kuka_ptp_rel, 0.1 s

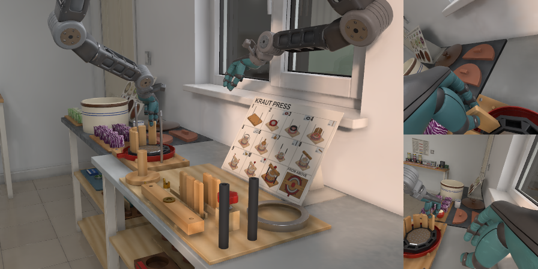R joints 0 41 -39 113 41 -32 17, 399 -67 312, -3 45 -89, 87 45 20, 20, tips 15 29 124, 23 64 125, 6 64 126, -10 40 66. L joints 16 33 -49 75 2 -39 57, 519 262 143, 1 3 -100, -100 -7 -1, 7, tips 15 -34 124, 23 -56 126, 6 -56 126, -10 -43 55. Torso joints 761. Base. Camera -1046 -229 466, 96 17 -22, 18 -98 0

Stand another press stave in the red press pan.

L: PTP_REL {A1 0.06, A2 -0.28, A3 -0.01, A4 -0.56, A5 -0.16, A6 0.32, A7 0.02}
L: GRIP(0.0)
